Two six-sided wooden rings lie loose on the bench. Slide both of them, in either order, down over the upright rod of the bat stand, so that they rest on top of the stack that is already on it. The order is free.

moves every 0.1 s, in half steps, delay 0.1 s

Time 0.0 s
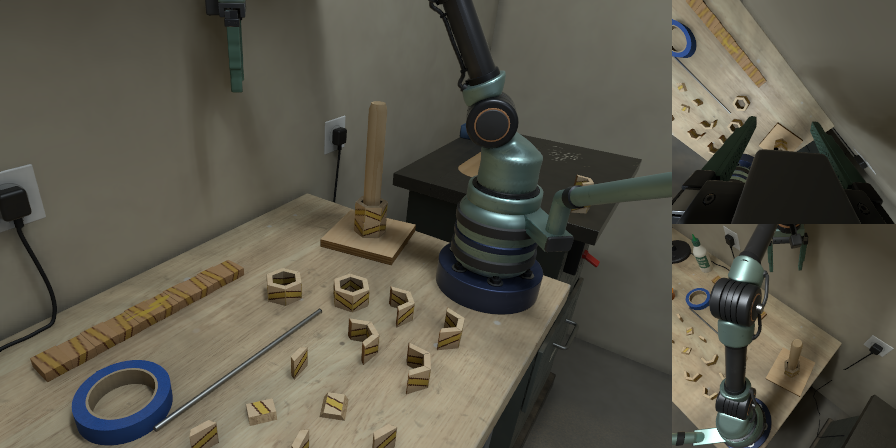C528 R462547462500600500488500599080

hold
R503510494499502498500
R507528483499506498500
R513550468500508496500
R518566457499512494500
R521578450500514491500
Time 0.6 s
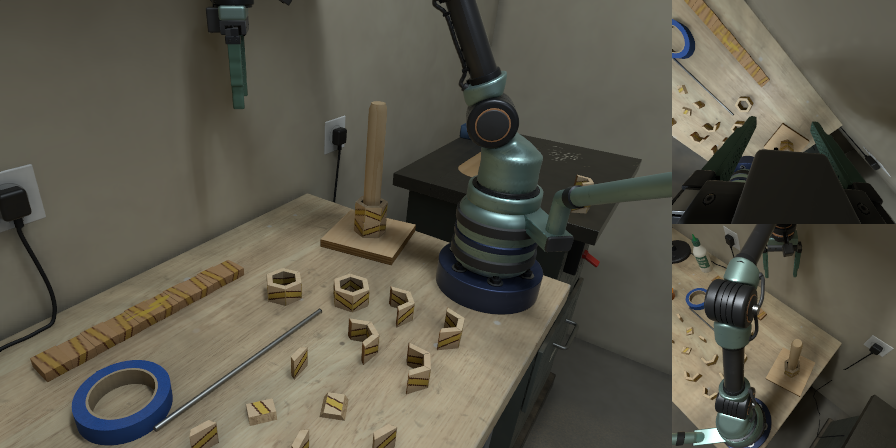C528 R464555457503600499492501600080

R522582448500516491500
R522582448500516491500
R523582449502514490500
R523584449503514492500
R523584449503516492500
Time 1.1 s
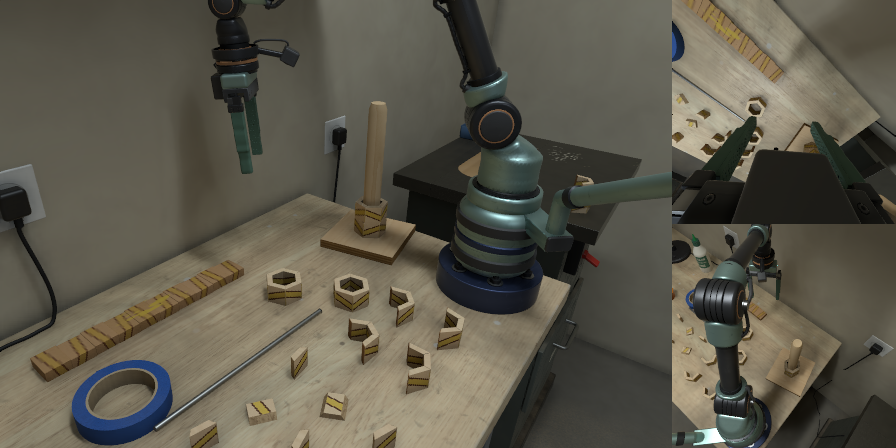C528 R471580441512599499508500600080

R521582450504516491500
R521582450504514491500
R521580453505514493500
R522576455505514493500
R518562466503510494500
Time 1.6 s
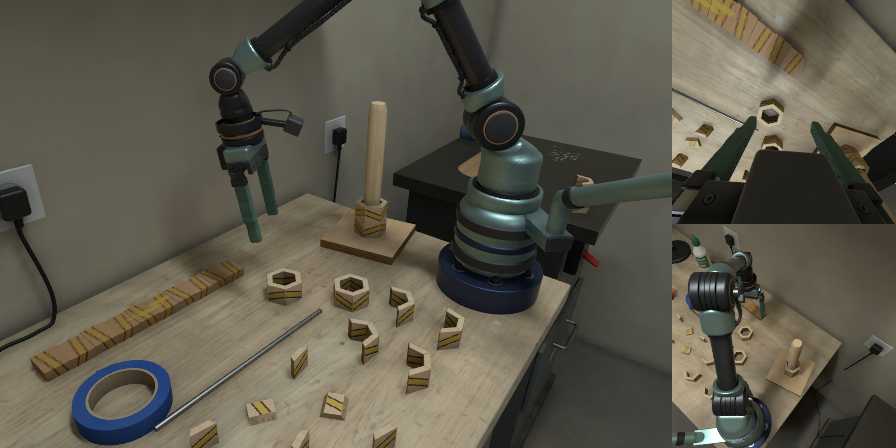C528 R476600429519598501521495598080

R511542478503506496500
R503522489502504499500
R503510496
R500504500500502500500
hold
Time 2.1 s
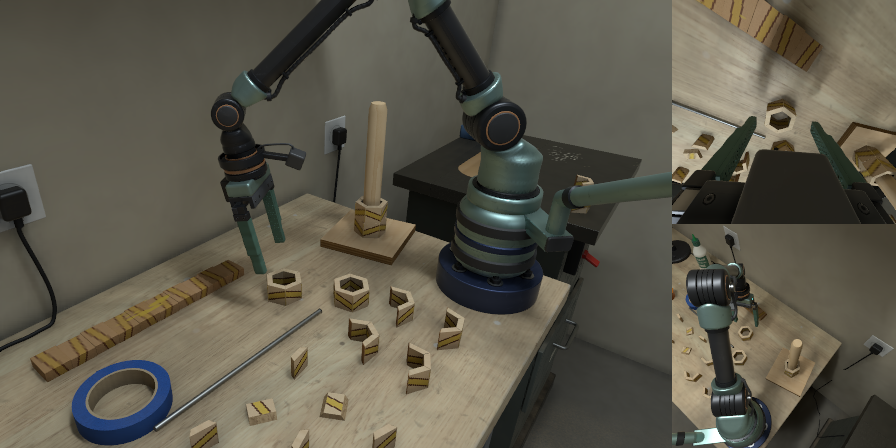C528 R478608424521598502525493597080

hold
R500502500
R504516500
R508532498500498500500
R508538498
R506538499
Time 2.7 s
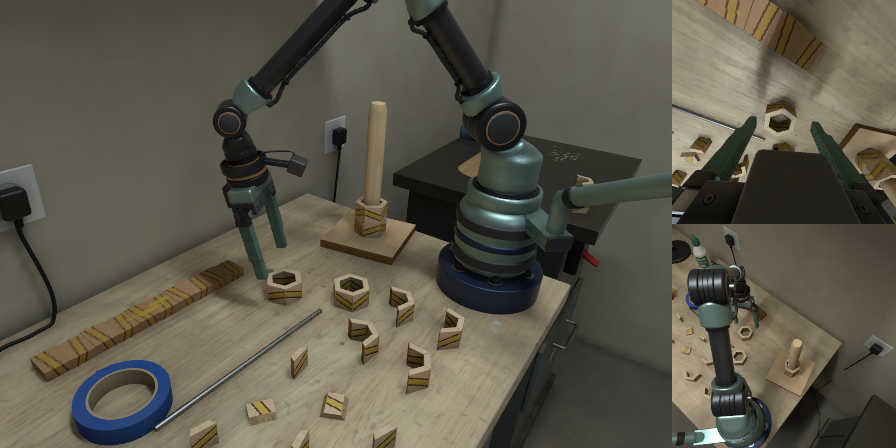C528 R479611424521598502525493597080

R503534501
R503528501
R500516500
hold
hold
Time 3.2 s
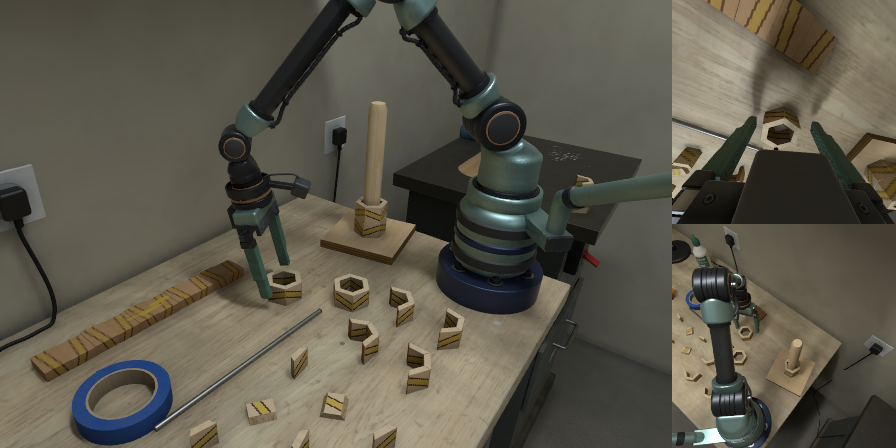C528 R480620424522598502525493597080

R500498500500500500466
hold
hold
hold
hold
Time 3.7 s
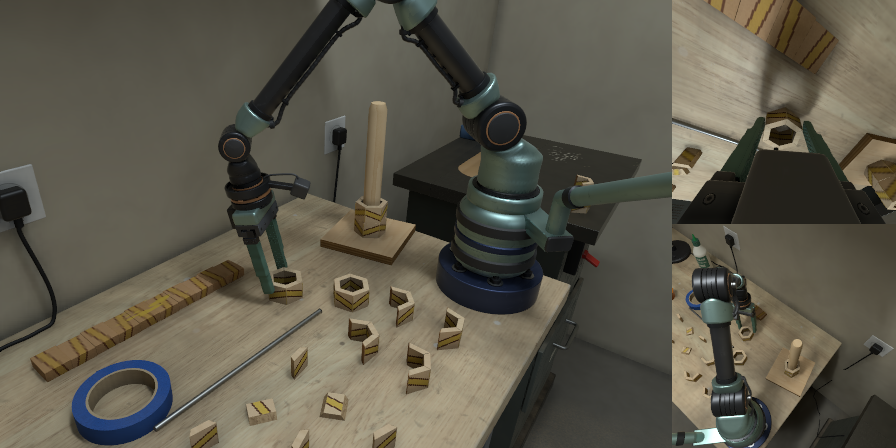C528 R479619424522598502525493597056

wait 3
R500478500
R501452502
R506428508
R513410516500502500500
R520402526500506500500
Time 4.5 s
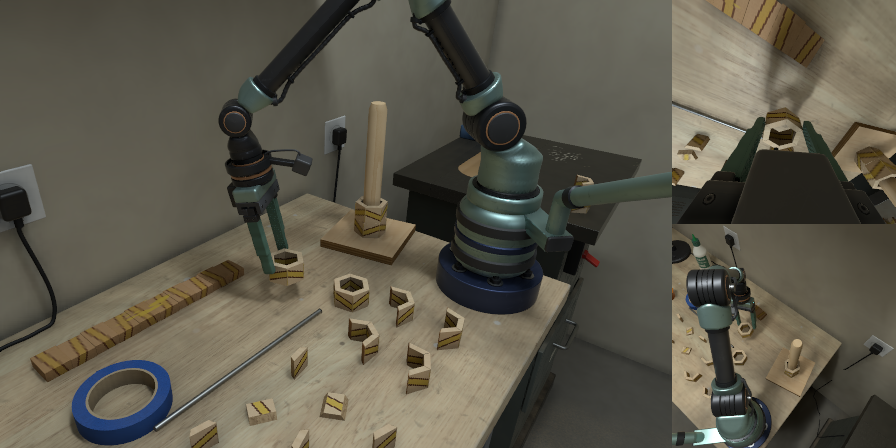C528 R480608425521598502525493597055

R527404535499510498500
R531406538501512497500
R533408537499512498500
R533408537499512498500
R531408538499512498500
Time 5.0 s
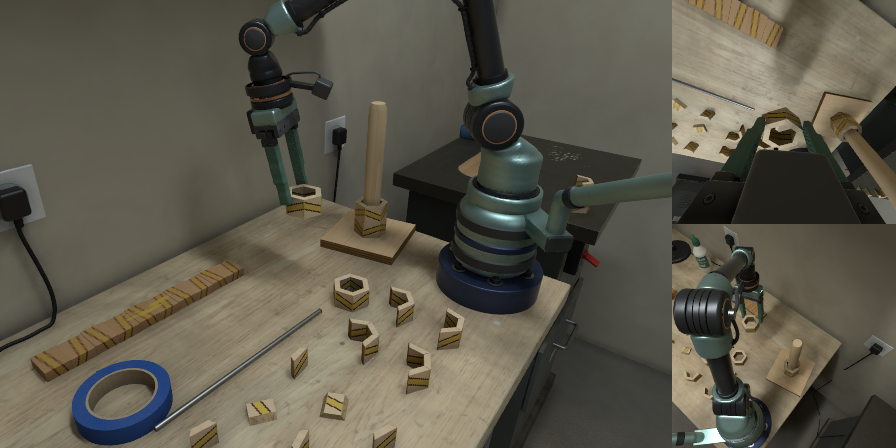C528 R488582435521598499534493594055

R533410541499514498500
R538414546499518498500
R542422550500520500500
R546426553500522500500
R548434558499526498500
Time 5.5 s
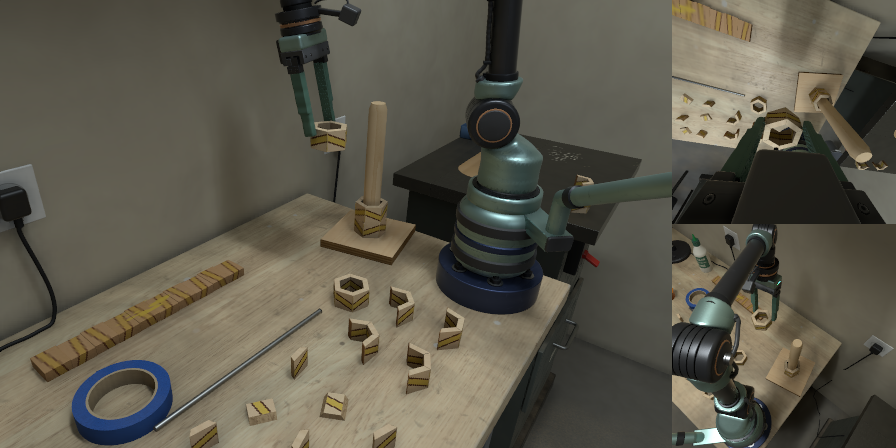C528 R499559448520598496548494587055

R551442563499532498500
R555456566499534498500
R555468566500536500500
R551480563500536500500
R545488556500532500500
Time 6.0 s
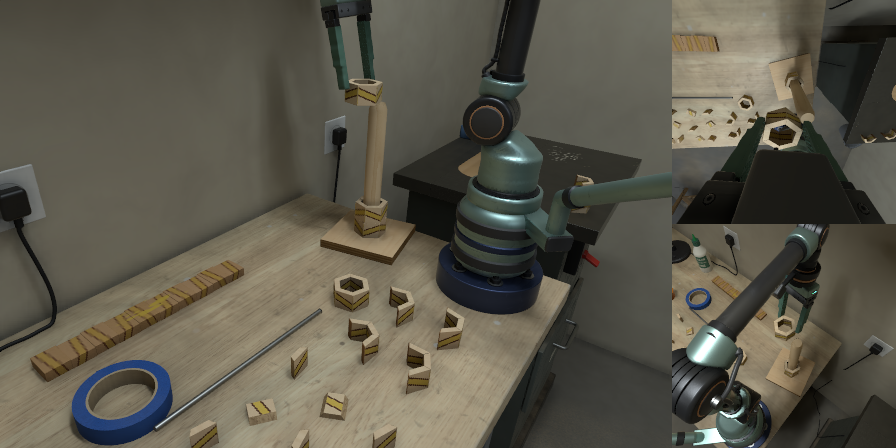C528 R514546467518598489572494569055

R530496541500524500500
R518500527500516500500
R506502512500510500500
R503500505
hold
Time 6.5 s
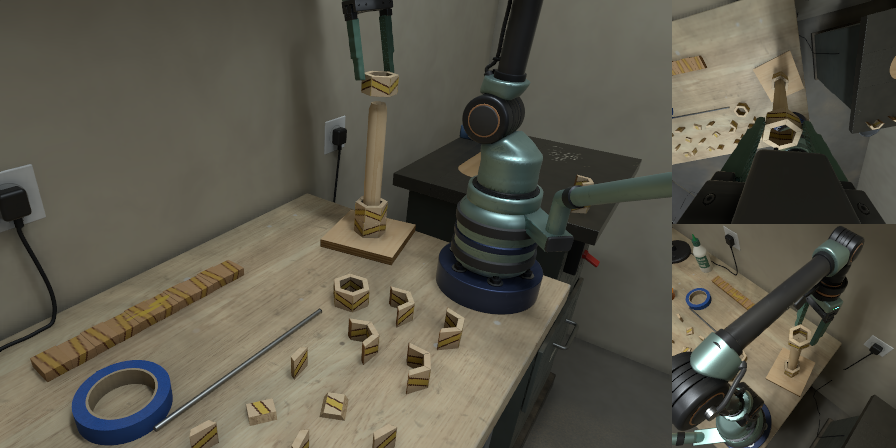C528 R521545475516598486583494556055

hold
R501512502499502498500
R504526503
R504534503
R503536501
R500538500
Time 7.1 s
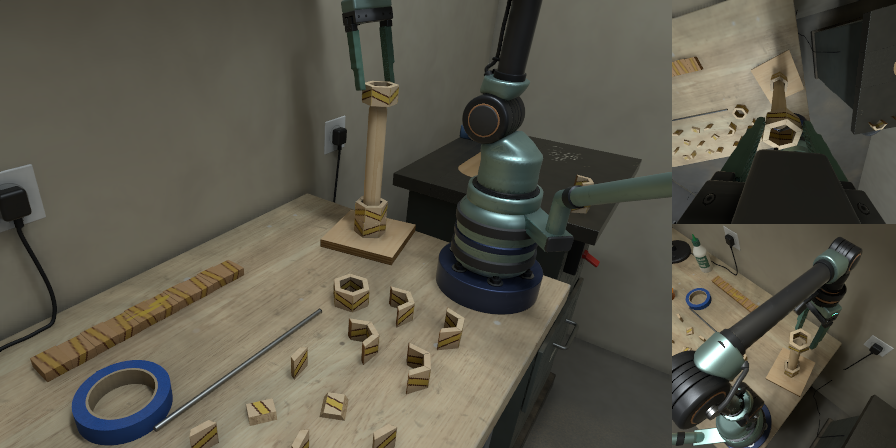C528 R522550476517597485583494555055

R500542500
R498552496
R499564494
R497570495
R498570496
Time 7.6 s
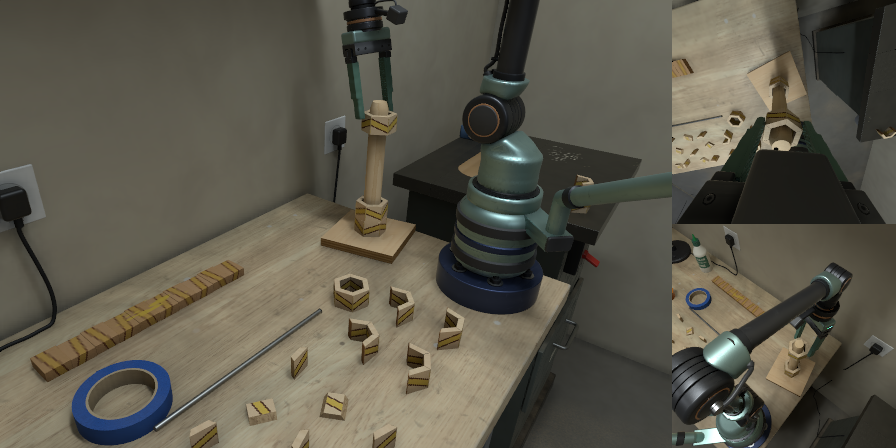C528 R522566476517597485583494555055

R498570496
R498572496
R499572498
R500570500
R501560502
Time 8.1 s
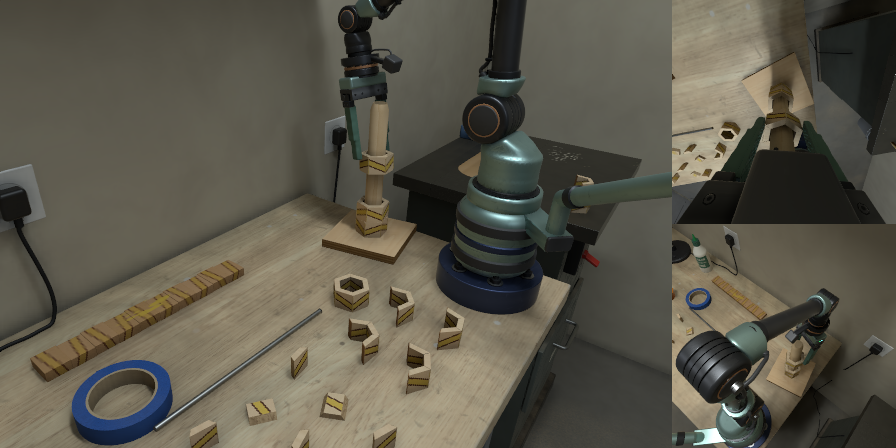C528 R522583475517597485583494555055

R500548500
R500536500
R500528500
R500514500
R500504500
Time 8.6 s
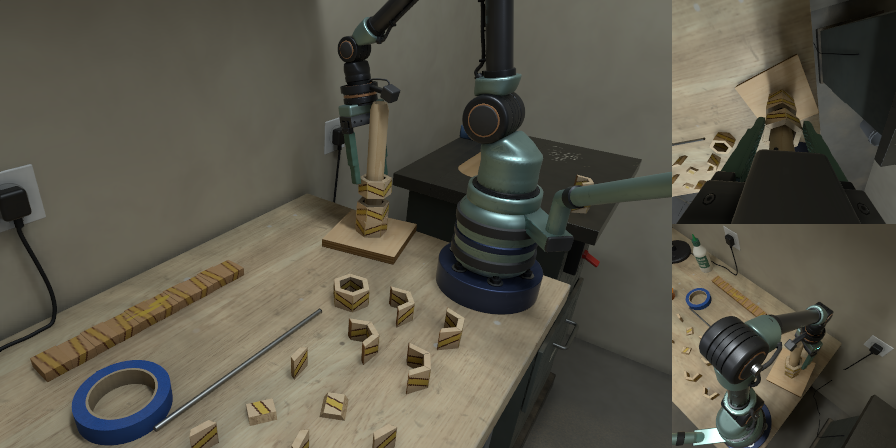C528 R522595475517597485583494555055

hold
hold
R500500500500500500525
hold
hold
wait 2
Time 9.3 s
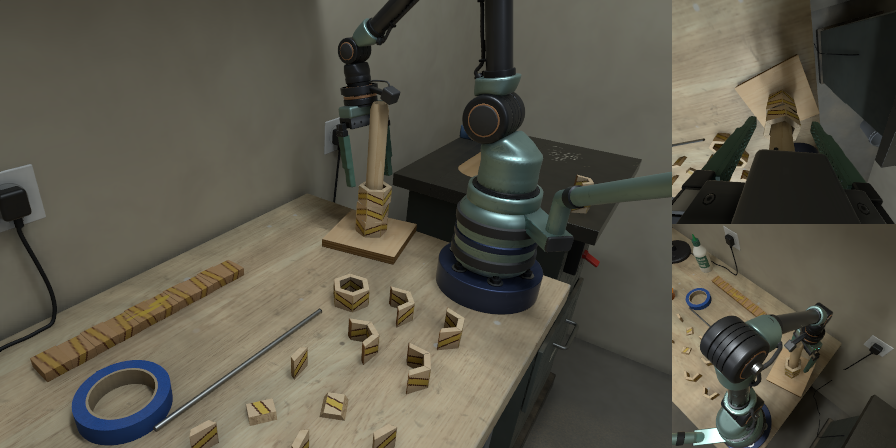C528 R522595475517598486583494555080

hold
R500486500
R500464500
R502438499
R506416495500498500500
R526420477498492501500
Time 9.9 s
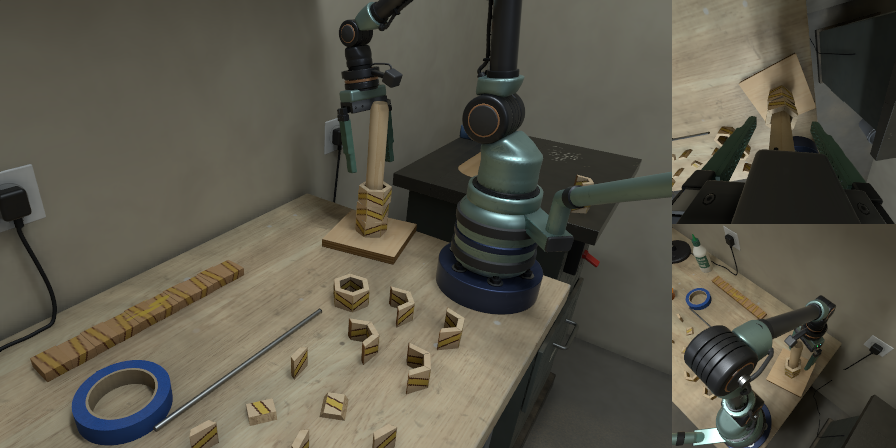C528 R522582475516598486583494556080

R556446452496484502500
R568472435496478502500
R557482432496472502500
R535488437496466500500
R512496444496462500500
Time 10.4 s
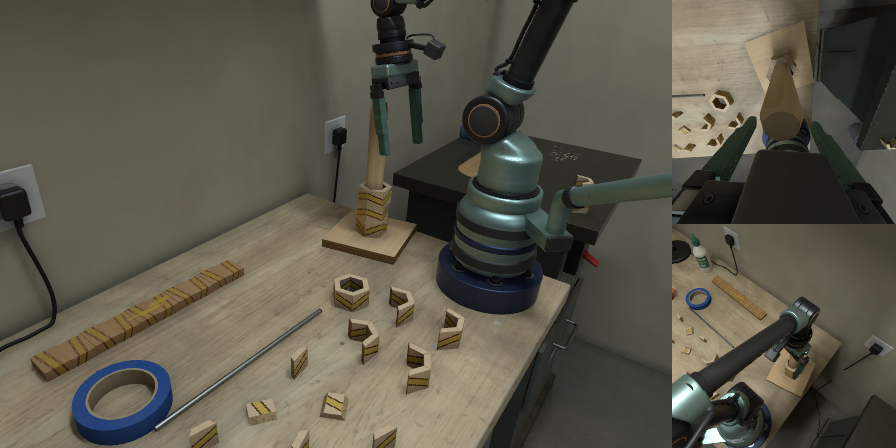C528 R535573461516598487572497570080

R496502453497460499500
R490506460497462499500
R486512464497462499500
R482520466496460502500
R481526467496460502500
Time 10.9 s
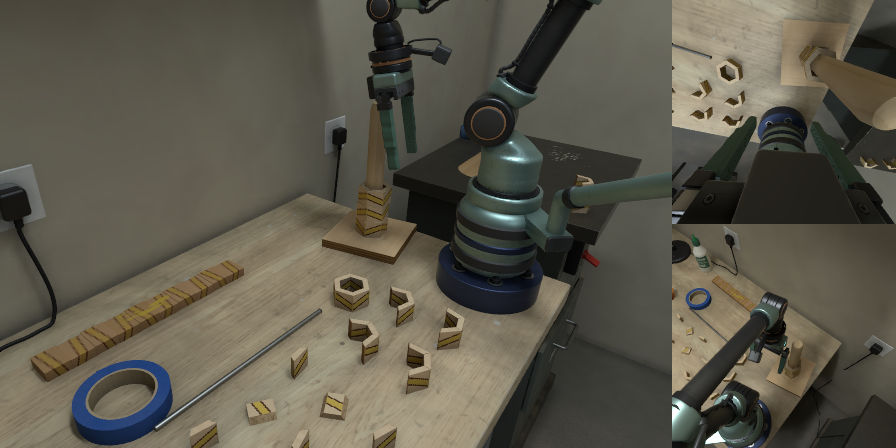C528 R532575447521598492539499592080

R477532469496462502500
R474536471496462502500
R472538472496462502500
R470540468496462500500
R469542467496462500500
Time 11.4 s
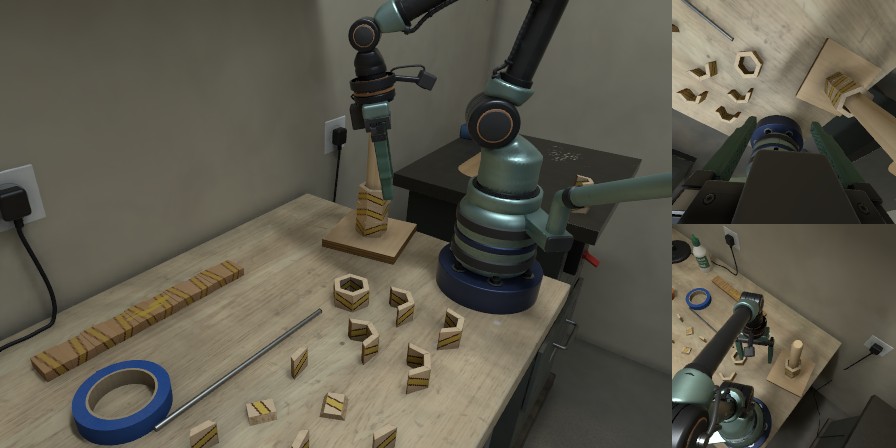C528 R524585438522597497504502600080

R468544465496462502500
R465544464496464502500
R464546460496462502500
R463548459496462502500
R460548458496464502500
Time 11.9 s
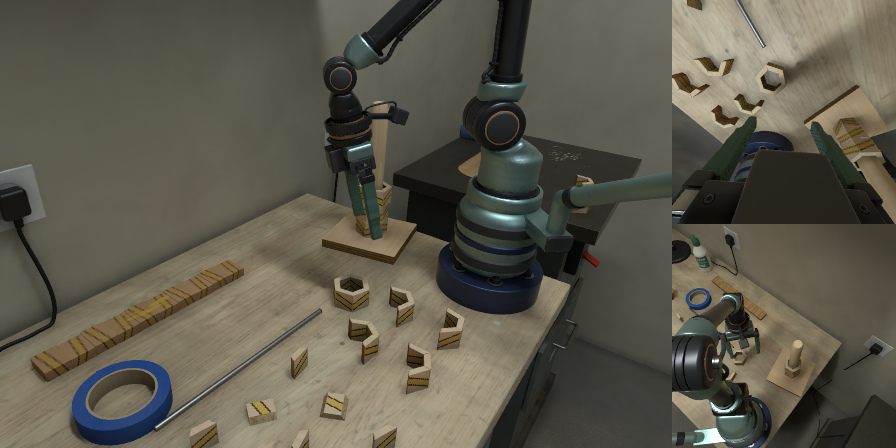C528 R516596427522597502472505596080

R457550457496464500500
R463544463496470500500
R474532475496478502500
R484518486498488501500
R492508493498494501500
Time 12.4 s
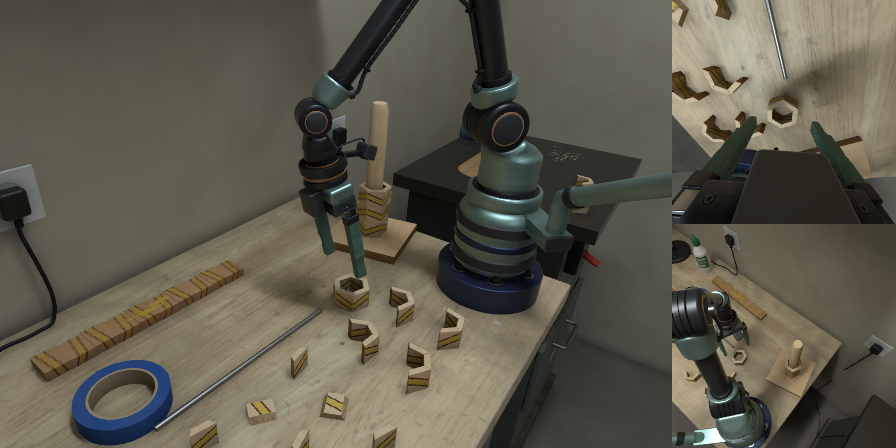C528 R507608417521598505447507585080

hold
hold
hold
hold
R500518500
R500534500
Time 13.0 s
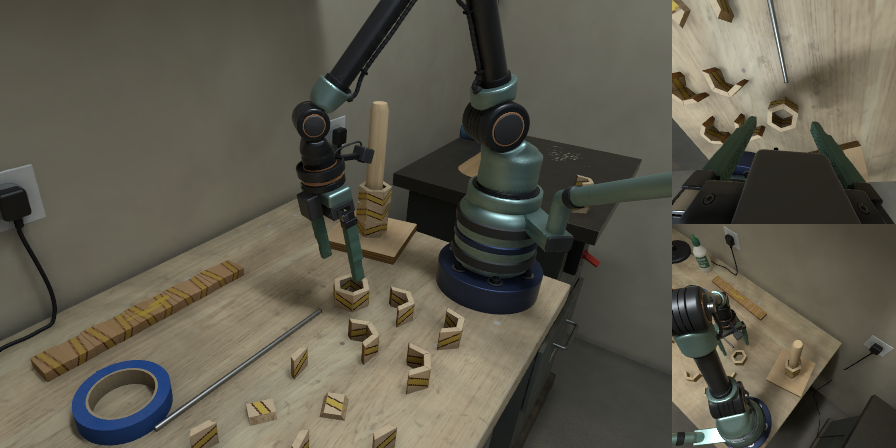C528 R506608417521598505446507584080

R500538500
R500536500
R500532500
R502526499
R502514499
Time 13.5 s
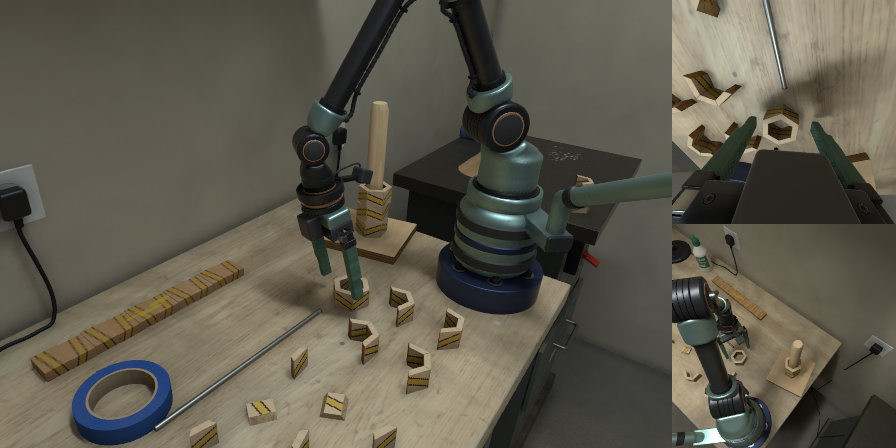C528 R507617417521598505446508584080

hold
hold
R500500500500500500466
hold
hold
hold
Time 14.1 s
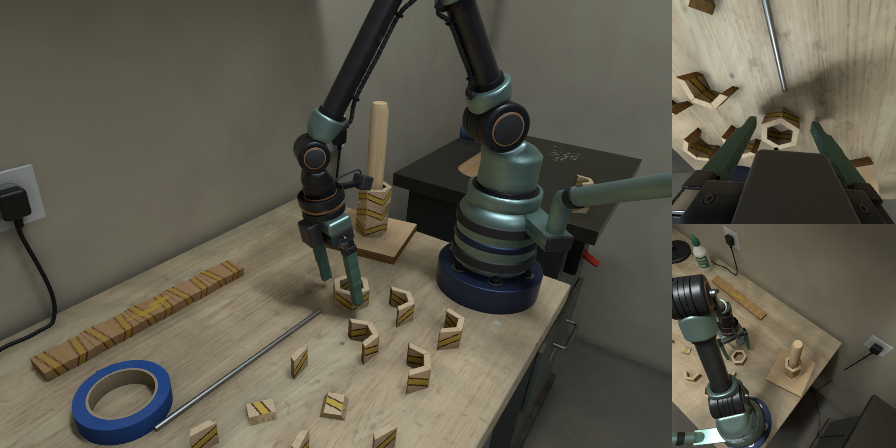C528 R507619417521598505446507584072

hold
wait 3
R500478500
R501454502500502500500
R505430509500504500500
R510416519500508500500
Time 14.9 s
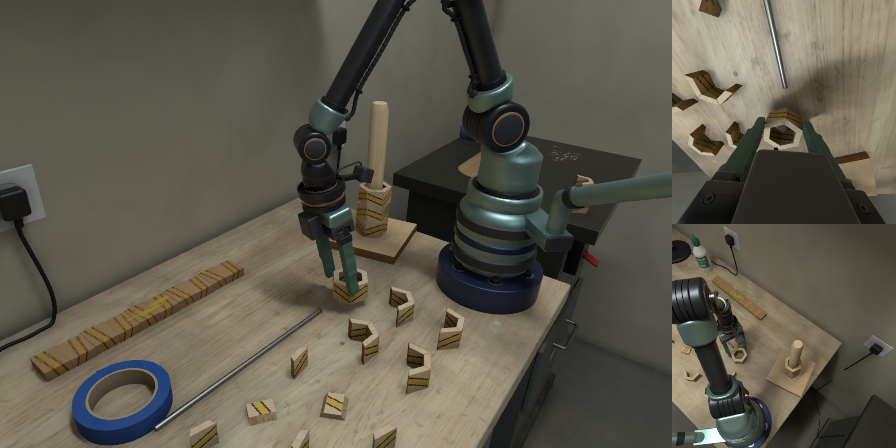C528 R507614417521598505447507584055

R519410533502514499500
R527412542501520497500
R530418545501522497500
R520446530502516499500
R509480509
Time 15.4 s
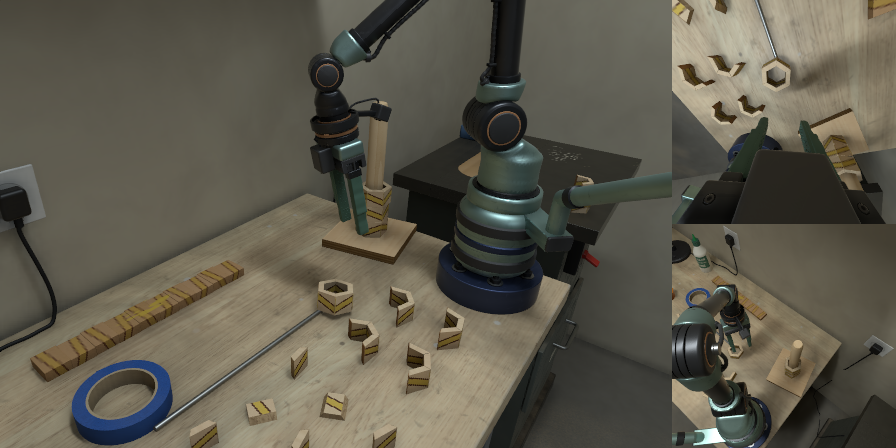C528 R513590427521598502460507591046

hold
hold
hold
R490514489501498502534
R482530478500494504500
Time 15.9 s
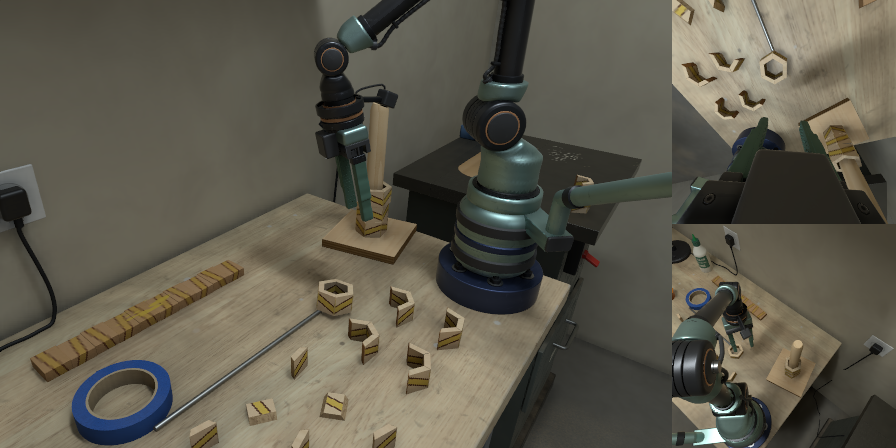C528 R513589427521598502461507592046

R470546464499492507500
R461556455500492509500
R457560452499492512500
R461558455499492512500
R469544467
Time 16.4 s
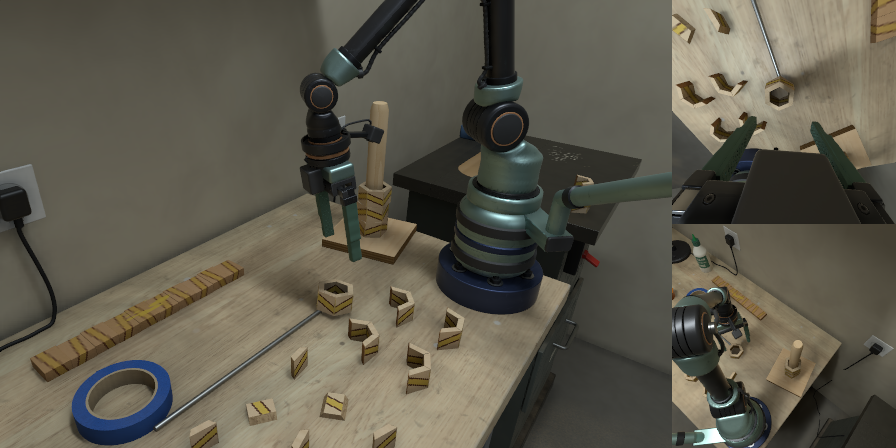C528 R504603416514599503454504589080

R480528479498498505500
R488512490
R494504497
R498502501
hold
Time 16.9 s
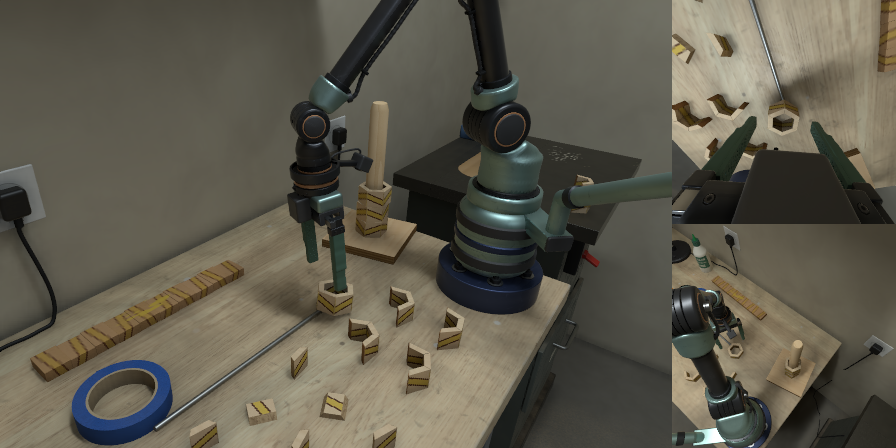C528 R500608412511599503453502588080

hold
hold
R501516502
R500532504499502503500
R500538504
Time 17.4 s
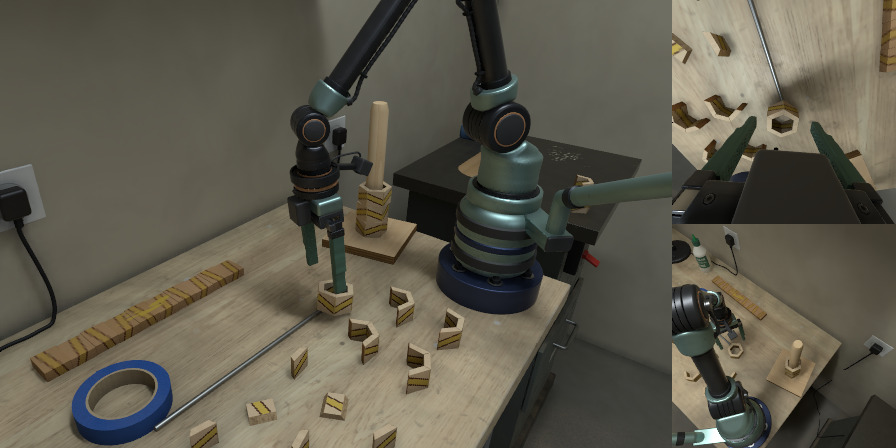C528 R500611412511599503453502588080

R501534502
R500530500
R500526500
R500514500500500500500
R500504500
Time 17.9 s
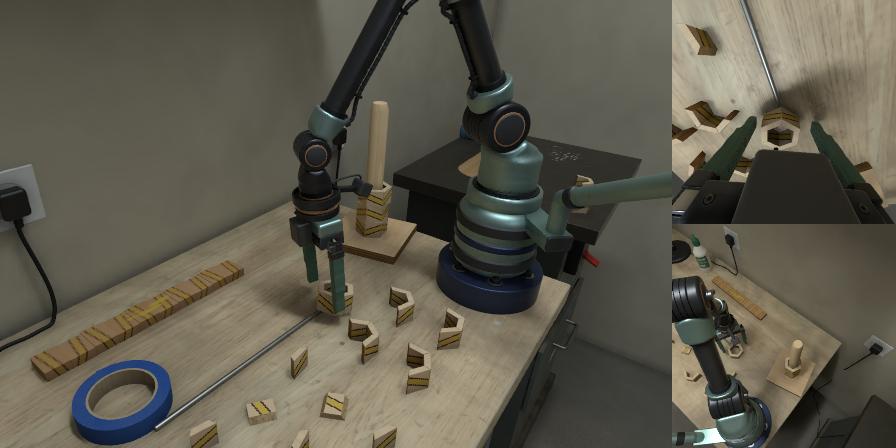C528 R500619413510599503454502589080

hold
R500500500500500500466
hold
hold
hold
hold
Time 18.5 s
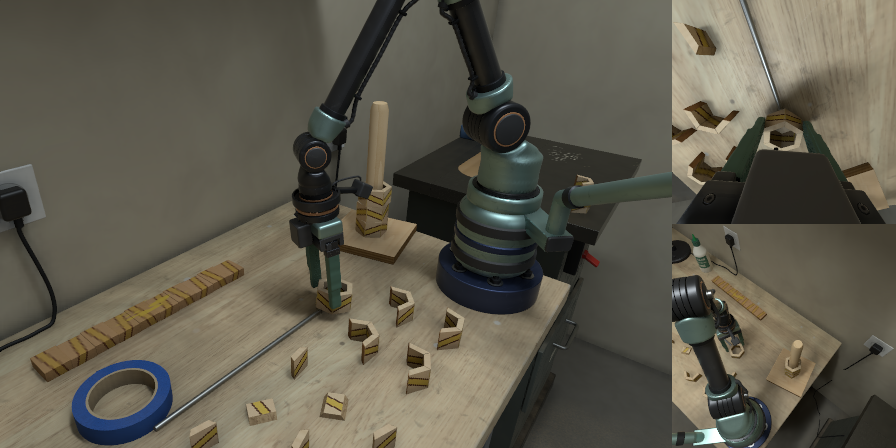C528 R500619413510599503454502589055

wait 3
R500478500500502500500
R501452502502504499500
R506428512501510497500
R515412524503516496500
R526410536503522496500
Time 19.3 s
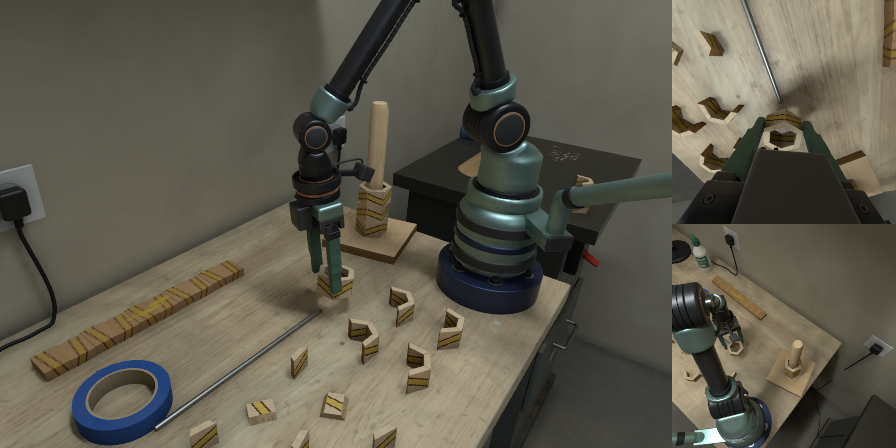C528 R501610414510599503457502590055

R534416548503526496500
R538418555502530495500
R540418556502532495500
R541418553502534495500
R540420551502536495500
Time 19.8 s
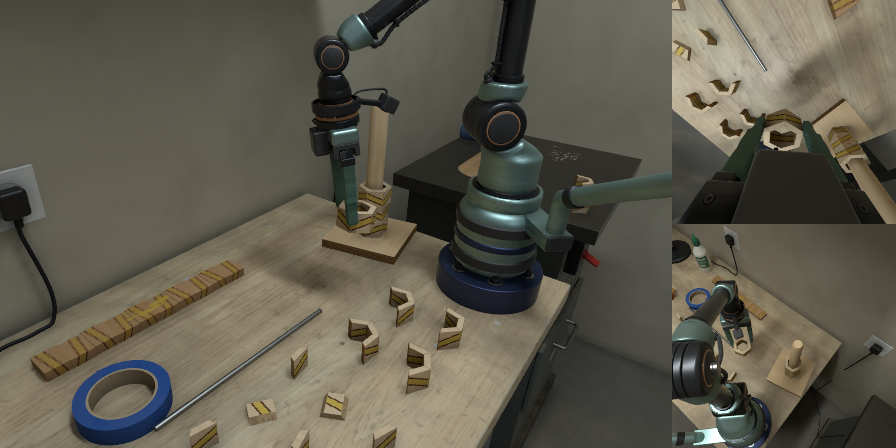C528 R509587427513599501480502598055

R535422549502536495500
R532426549502536495500
R529432548501538497500
R527438547501538497500
R521442545500538496500
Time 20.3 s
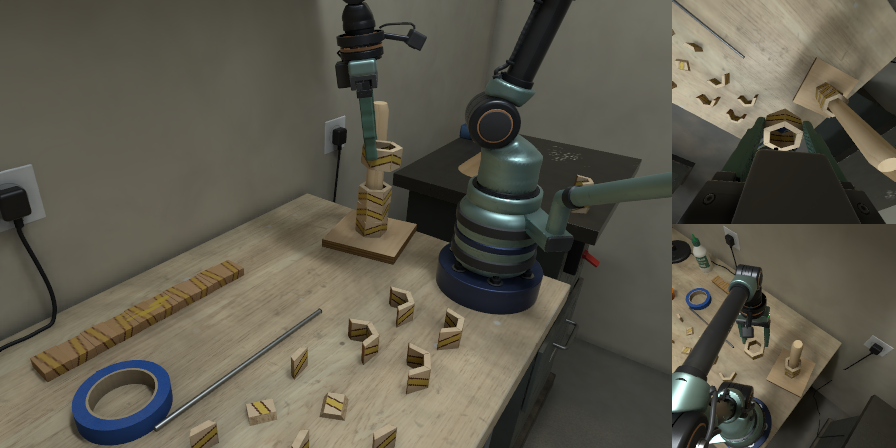C528 R519566442516599497514501599055

R518448547500538496500
R513454547500538496500
R510456549501538497500
R505460554501536497500
R501466558501536497500
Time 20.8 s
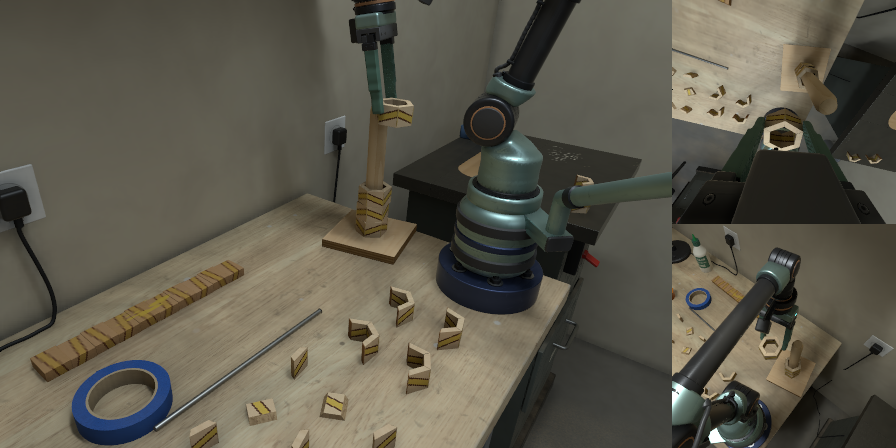C528 R525551457517598491550500587055

R495474564500536496500
R489482565500532496500
R487490552501524497500
R489496535502516499500
R491500518
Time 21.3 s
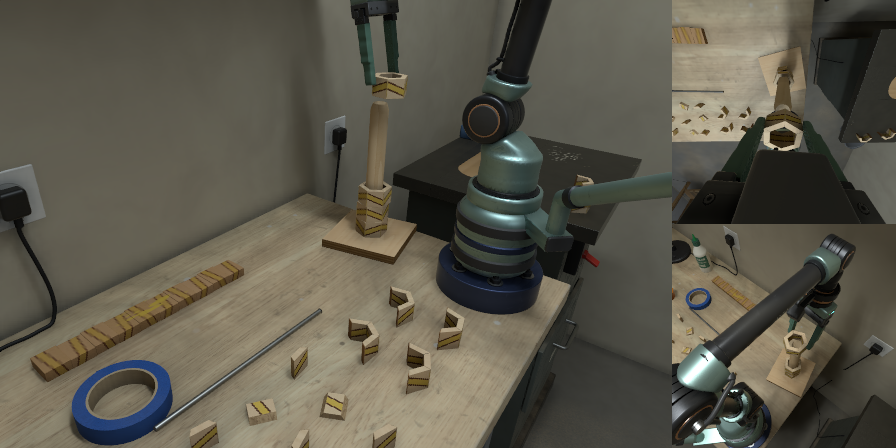C528 R524546473517598486571498571055

R495500507500502500500
R496500502
hold
hold
R495512498500498500500
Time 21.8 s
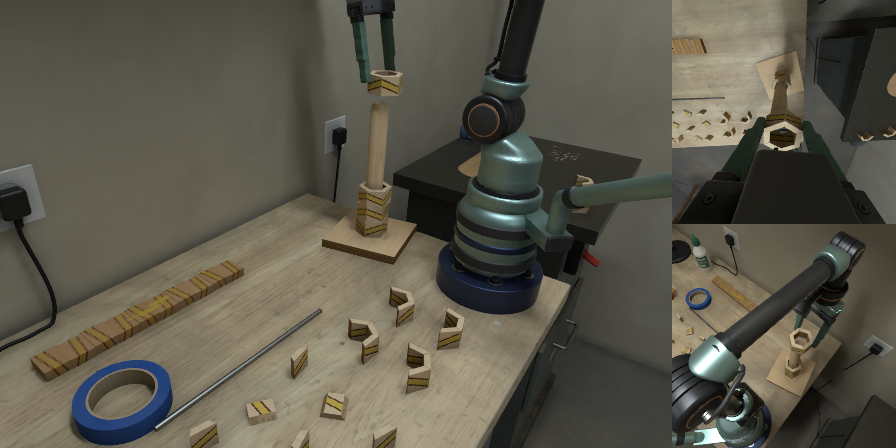C528 R523546475516598486573498568055

R487522498499496498500
R489530497
R496536500499498498500
R498540501
R500544500
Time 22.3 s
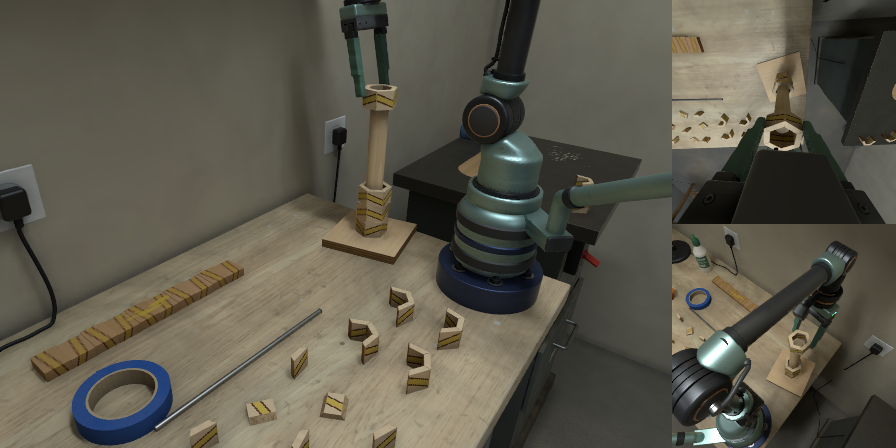C528 R521554475518597485572498570055

R500556500
R500568500
R500574500
R500574500
R500574500
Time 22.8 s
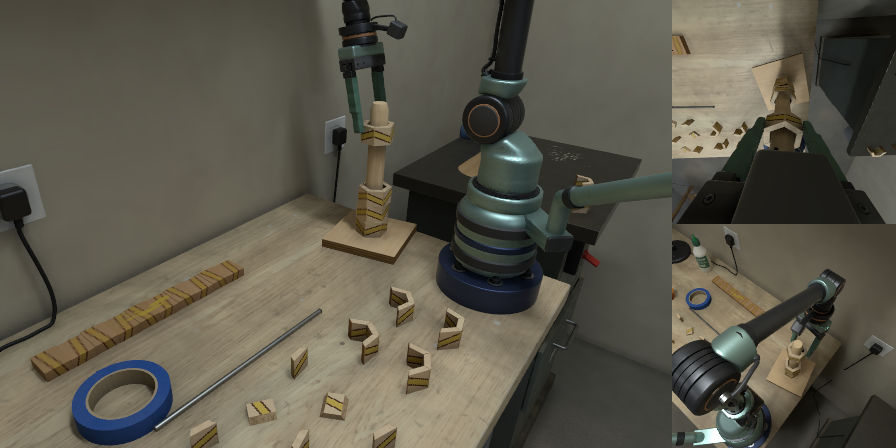C528 R521572475518597485572498570055

R502574499
R502566499
R500556500
R500542500
R500530500
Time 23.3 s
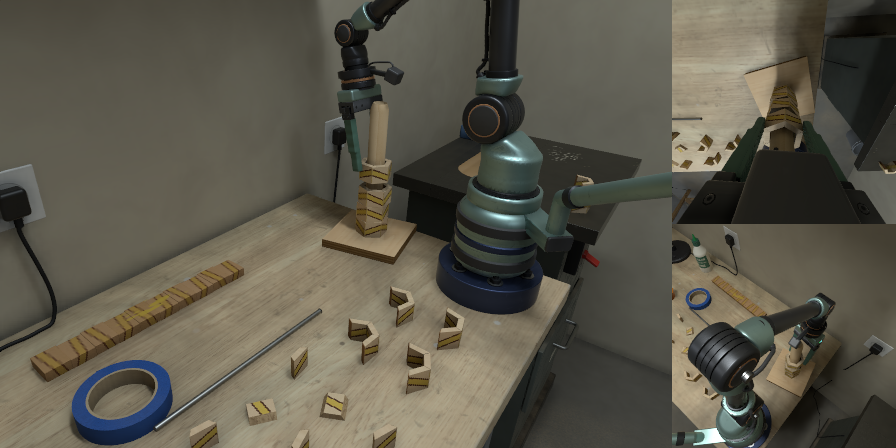C528 R521588475518597485572498570055

R500516500
hold
hold
hold
R500500500500500500500
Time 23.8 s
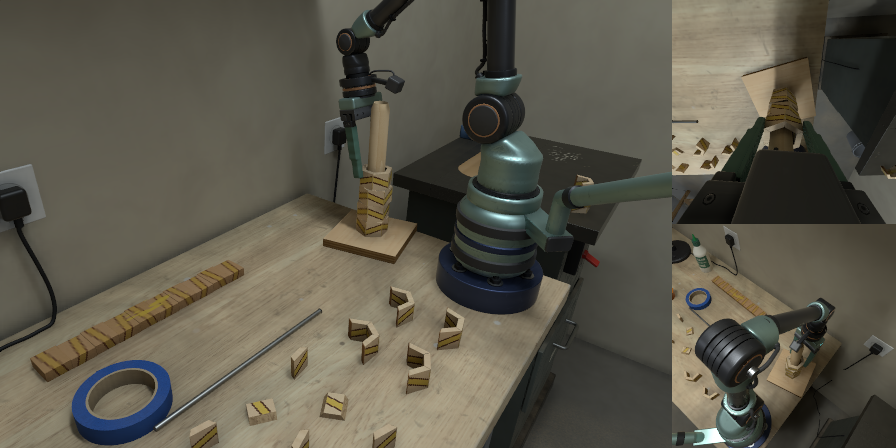C528 R521591476517597485572498570055

hold
hold
hold
hold
hold
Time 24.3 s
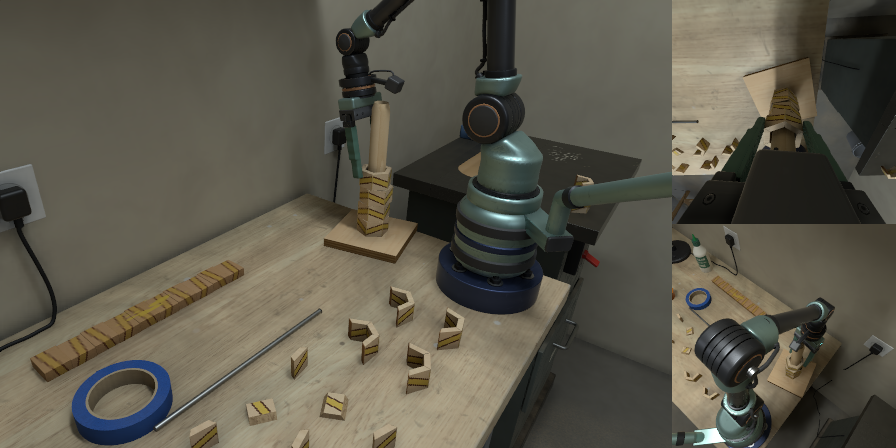C528 R521591476517597485571498570055

hold
hold
R500500500500500500525
hold
hold
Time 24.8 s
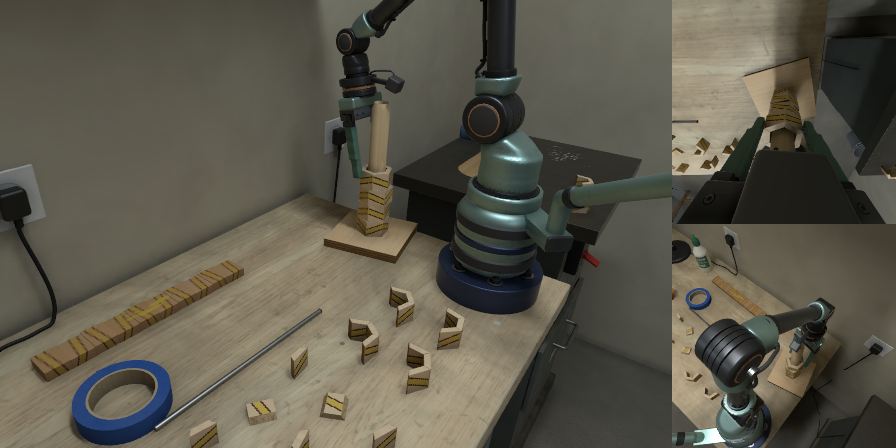C528 R521591476517597485572498570072

hold
R499494498
R498474496
R497450495
R503426492
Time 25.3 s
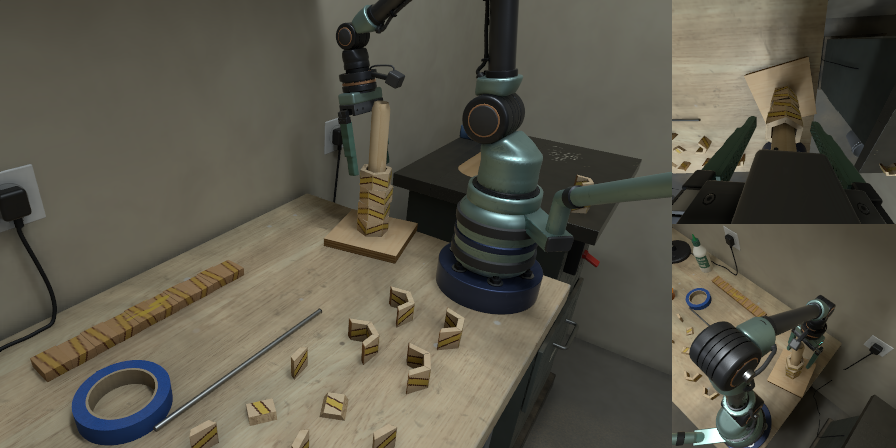C528 R521585475517597485572498570080

R515410485
R528406476
R540408468
R543414466
R538424469
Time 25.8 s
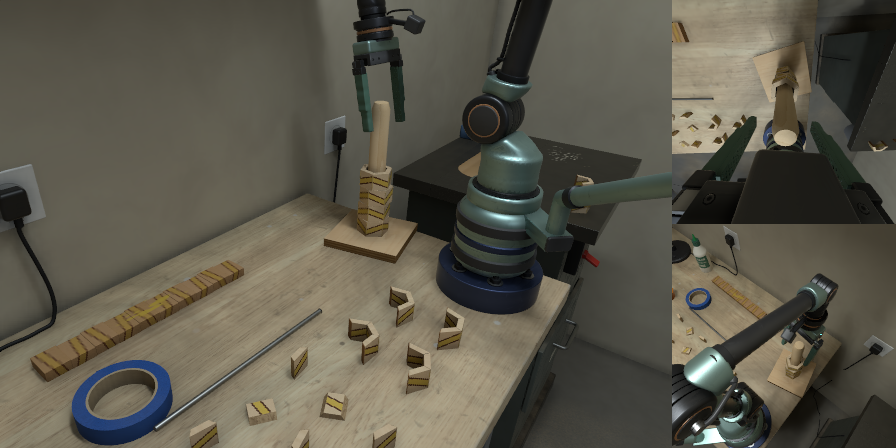C528 R528563469517597486572498570080

R530442475
R518462484
R510482493
hold
hold
